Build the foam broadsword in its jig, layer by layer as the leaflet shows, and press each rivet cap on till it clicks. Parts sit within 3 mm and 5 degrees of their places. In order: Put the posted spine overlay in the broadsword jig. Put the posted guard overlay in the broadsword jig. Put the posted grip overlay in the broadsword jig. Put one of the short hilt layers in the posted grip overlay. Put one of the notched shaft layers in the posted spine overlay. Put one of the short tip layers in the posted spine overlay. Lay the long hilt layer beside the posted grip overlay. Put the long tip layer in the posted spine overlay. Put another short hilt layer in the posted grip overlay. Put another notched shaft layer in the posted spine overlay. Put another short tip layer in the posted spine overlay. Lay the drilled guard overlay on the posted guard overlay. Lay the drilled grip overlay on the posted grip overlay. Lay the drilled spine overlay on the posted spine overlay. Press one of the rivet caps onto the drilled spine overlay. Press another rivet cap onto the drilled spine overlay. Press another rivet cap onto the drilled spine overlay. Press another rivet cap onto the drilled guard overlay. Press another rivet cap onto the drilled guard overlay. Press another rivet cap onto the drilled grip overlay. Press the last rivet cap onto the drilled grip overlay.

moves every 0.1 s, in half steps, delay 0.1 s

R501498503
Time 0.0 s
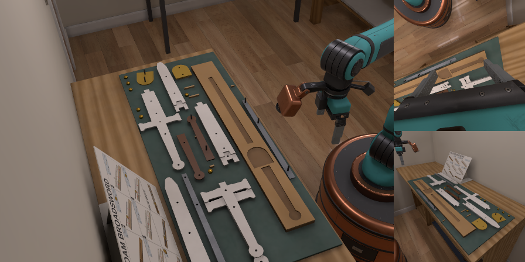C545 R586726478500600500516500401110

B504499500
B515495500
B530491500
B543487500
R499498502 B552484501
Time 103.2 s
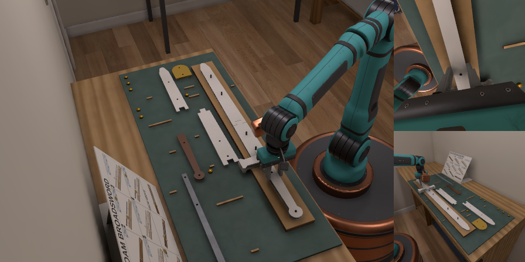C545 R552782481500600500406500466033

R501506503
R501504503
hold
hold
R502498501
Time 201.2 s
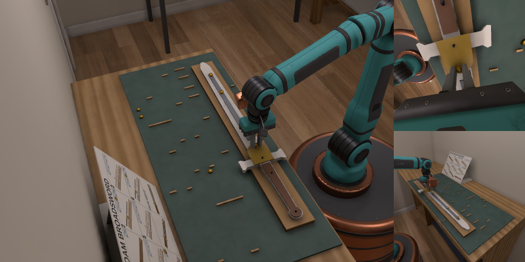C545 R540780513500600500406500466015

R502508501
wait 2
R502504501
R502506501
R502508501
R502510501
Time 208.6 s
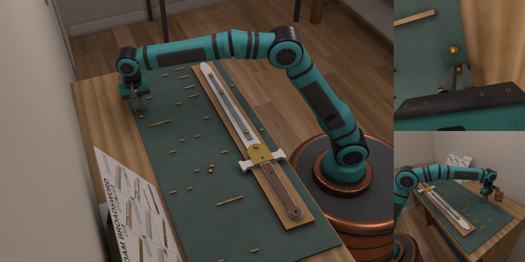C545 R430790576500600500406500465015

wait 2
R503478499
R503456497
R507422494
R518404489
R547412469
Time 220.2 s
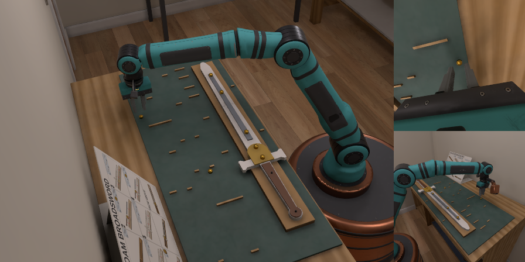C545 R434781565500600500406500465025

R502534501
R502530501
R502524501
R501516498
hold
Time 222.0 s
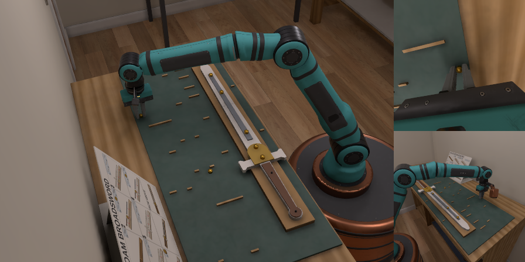C545 R434789565500600500406500465015

R551412464
R583436443
R604466426
R613482420
R615492420
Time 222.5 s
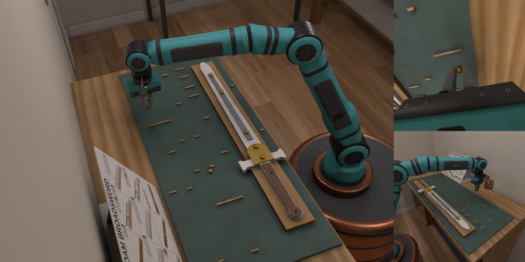C545 R446772557500600500406500465015

R616496419
R616496419
R618498419
R618498419
R615498420
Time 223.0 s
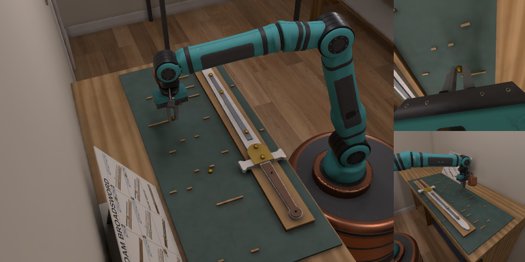C545 R471772540500600500406500466015

R615498420
R615498420
R617496421
R617496421
R615498420
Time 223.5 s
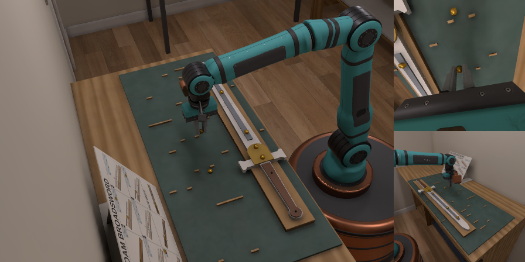C545 R496772522500600500406500466015

R616498419
R616496419
R615496420
R615498420
R615498420
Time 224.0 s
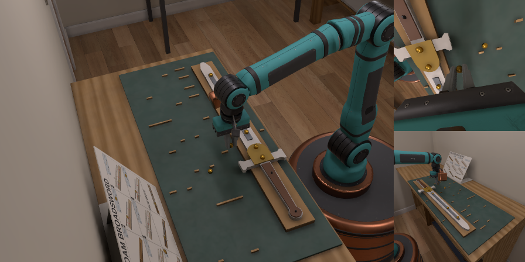C545 R521772505500600501406500466014

R615502420
R612504423
R596514434
R574520448
R544524470
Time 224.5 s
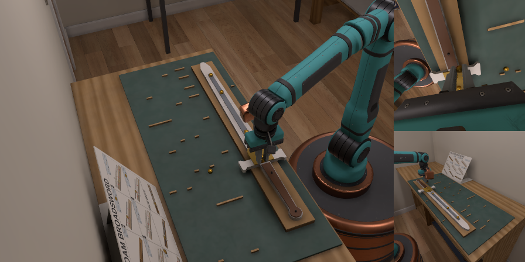C545 R545773488499600501406500466014

R522522486
R509518495
R504510500
R502504501
hold
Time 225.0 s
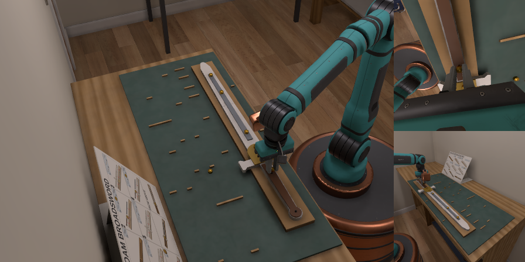C545 R551778484500600500406500465014

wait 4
R501498503
R500498504
hold
hold
hold
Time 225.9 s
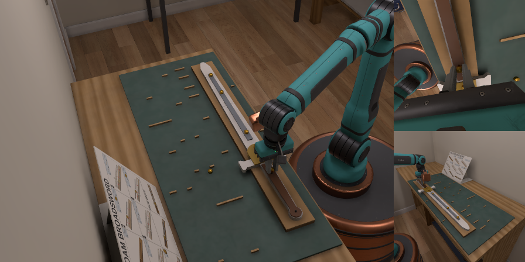C545 R551778484500600500406500465014

R504502502
R504508502
R504510502
R501510503
R501510503
R501508503
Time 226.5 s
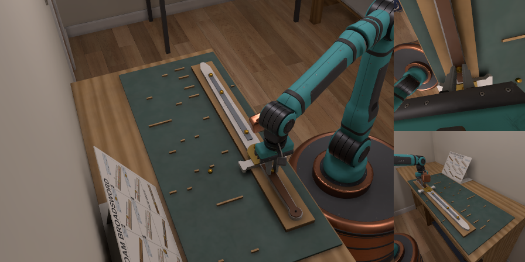C545 R551780484500600500406500465014

R502504501
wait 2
R501504503
R501508503
R501510503
R501512503
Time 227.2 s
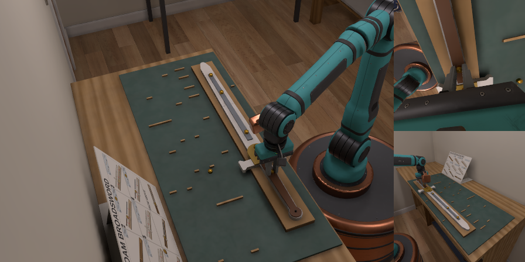C545 R551781484500600500406500465014

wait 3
R501504503
R501500503
hold
R501498503500500500514
hold
hold
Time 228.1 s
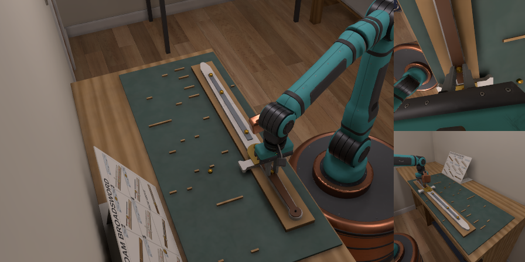C545 R551781484500600500406500465016

hold
hold
R502498501
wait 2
R499482502
R491466505500500500497
R465454510499500502507
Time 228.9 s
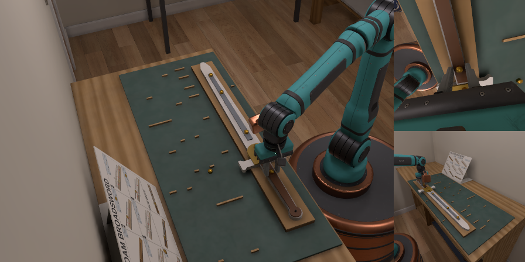C545 R551781484500600500406500465028

R435454517
R407466521500500500500
R390478525
R382490528
R379494529
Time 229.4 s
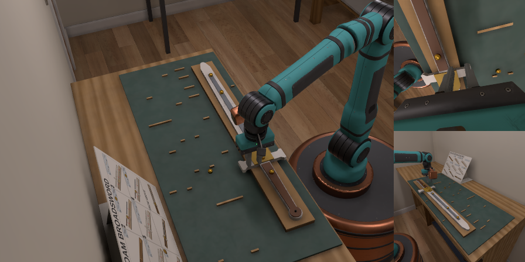C545 R536773487500600500406500465025

R378498528
R379502529
R387512526
R404520522
R433526516
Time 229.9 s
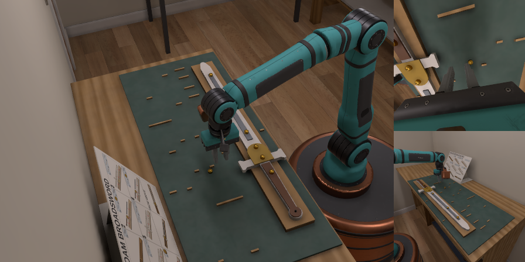C545 R507774493501600500406501465025

R462528511
R484522506
R497516503
hold
hold
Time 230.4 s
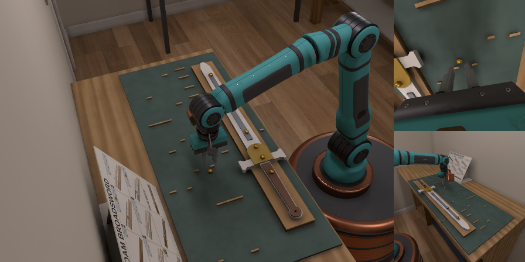C545 R500779495500600500406500465025

R502498501
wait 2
R502510501
R502524501
R502534501
R502536501
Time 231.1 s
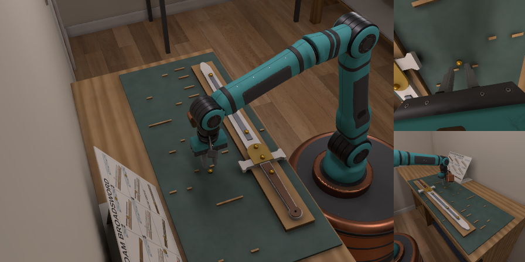C545 R500782495500600500406500465025

R502534501
R501532503
R501524503
R501514503
hold
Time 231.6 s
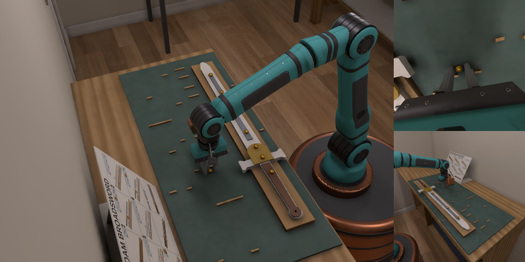C545 R500790494500600500406500465025

hold
hold
R502498501500500500475
hold
hold
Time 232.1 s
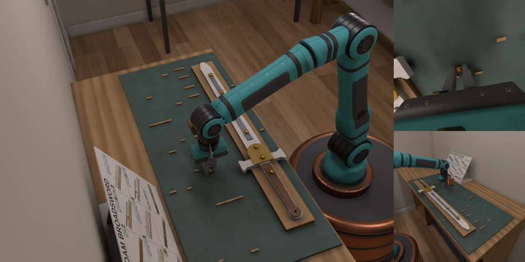C545 R500790494500600500406500465015

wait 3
R501480503
R504456502
R508422497
R518402489
R548412467
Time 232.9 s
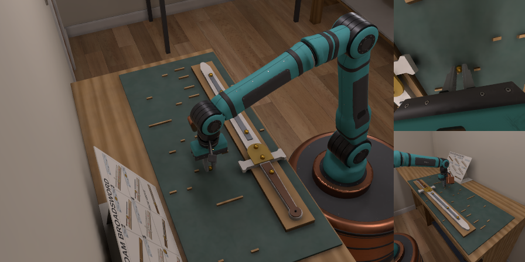C545 R501784494500600500406500465015

R578436443
R601466427
R609482420
R611494419
R612498417
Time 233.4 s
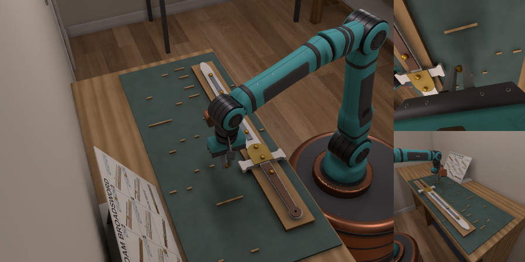C545 R516772482500600500406500466015

R612498417
R612498417
R614498418
R614498418
R612502417
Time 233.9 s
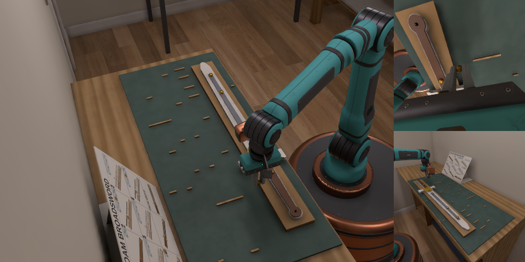C545 R538772466500600501406500465015

R609508420
R592516432
R571524449
R544526470
R522526486
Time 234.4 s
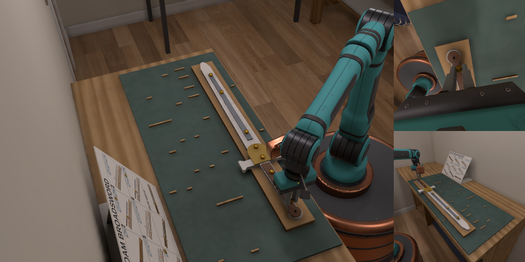C545 R562774448500600500406500465015

R509518495
R503512499
hold
hold
hold
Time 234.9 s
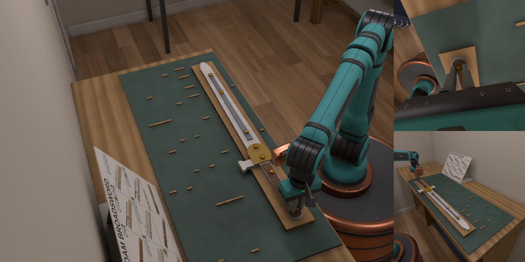C545 R564778446500600500406500465015

R503502503
R503508503
R501510503
R501510503
R501508503
R501506503
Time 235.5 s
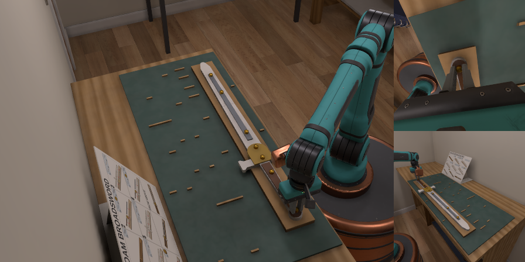C545 R565780446500600500406500465015

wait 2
R502504501
R502508501
R502510501
R501512503
hold
